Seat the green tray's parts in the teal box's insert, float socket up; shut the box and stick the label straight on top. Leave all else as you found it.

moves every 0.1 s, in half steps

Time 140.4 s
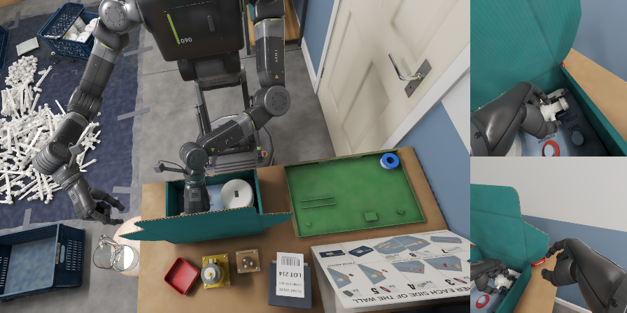C565 R392680289560579492513480403005t515538624i521580626m505536572r491533567l480534562e343680385 L435719296481598489487508599023t515480624i516428626m506455562r490457556l478458550e504679375

hold
L502498501502500501500
L503502499507502503500
L502506496509502504500
L502510496507502503500
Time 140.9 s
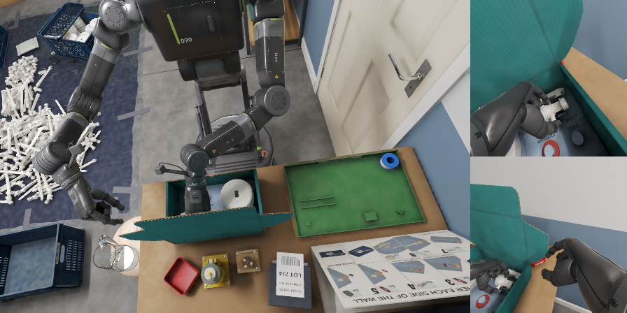C565 R392680289560579492513480403005t515538624i521580626m505536572r491533567l480534562e343680385 L435720295479598493488504599023t515480624i516428626m506455562r490457556l478458550e504678375

L501510498505502504500
L502508501e501492494
L503510503502500501500t502485497e503490493
L504508502e502490492
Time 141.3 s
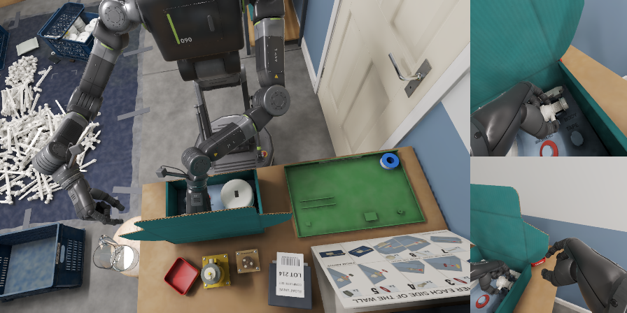C565 R392680289560579492513480403005t515538624i521580626m505536572r491533567l480534562e343680385 L435722295478597496488502599023t515480624i516428626m506455562r490457556l478458550e504677374

L502510501e500494496
L501510503
L501508503
hold
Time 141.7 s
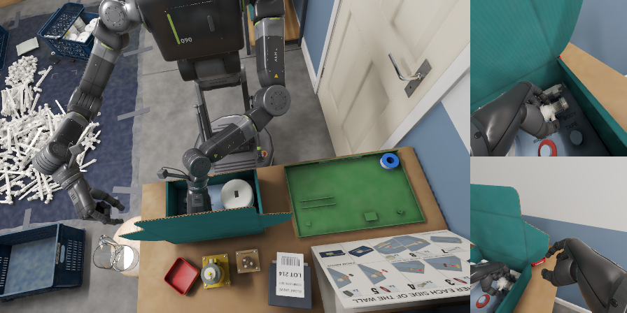C565 R392680289560579492513480403005t515538624i521580626m505536572r491533567l480534562e343680385 L435724295478597496488502599023t516480624i516428626m506455562r490457556l478458550e504677374

L501498503
hold
L502498501
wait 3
Lt501488498i501512497
Lt500496499i500505499
Lt500501500i500499500
Lt500501500
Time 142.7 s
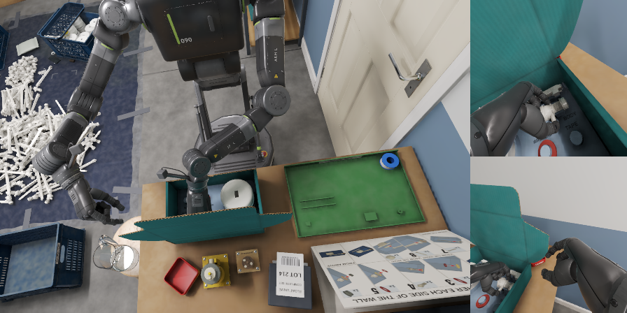C565 R392680289560579492513480403005t515538624i521580626m505536572r491533567l480534562e343680385 L435724295478597496488501599025t516482624i515428626m506455562r490457556l478458550e504677373

Lt500501500i500498500
L503498503t500502500i500498500
Lt500503500i500496500
Li500497500
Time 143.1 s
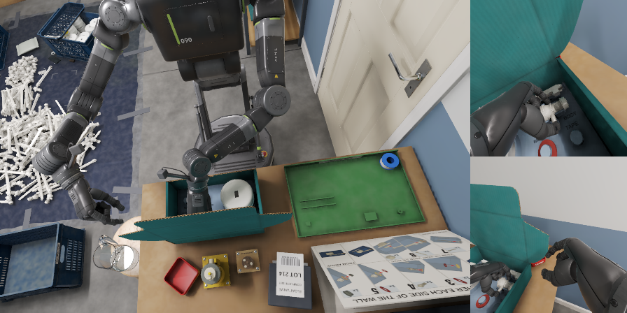C565 R392680289560579492513480403005t515538624i521580626m505536572r491533567l480534562e343680385 L435724295478597496488501599030t516484624i515424626m506455562r490457556l478458550e504677374

Lt499500500i500497500m500501505r500502503l500501501
Li500499500m500501506r500502507l501502505
Lm500500506l500502504
Lm500500506r500500503l501501506
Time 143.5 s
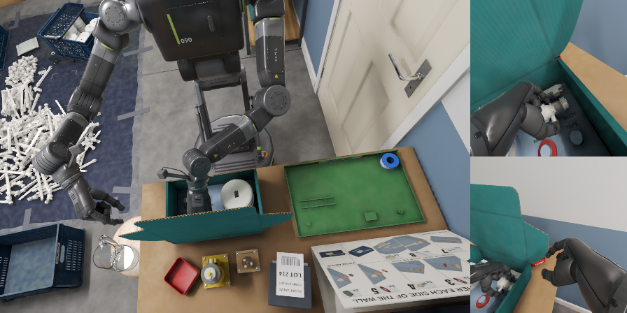C565 R392680289560579492513480403005t515538624i521580626m505536572r491533567l480534562e343680385 L435724295478597496488501599030t515484624i515423626m506456568r490459562l478460555e504677374

Lm500500505r500500502
L502486501m500501505r500500502l501500504
L502474501r500501503l500500502
L501462503r500500502
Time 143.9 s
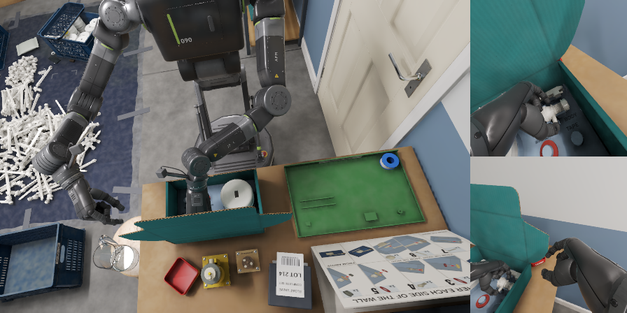C565 R392680289560579492513480403005t515538624i521580626m505536572r491533567l480534562e343680385 L435721295478597496488501599029t515484624i515423626m506457574r490460565l478461559e505676373

L501458503r500500502l500500501
L502468501
hold
L503498503
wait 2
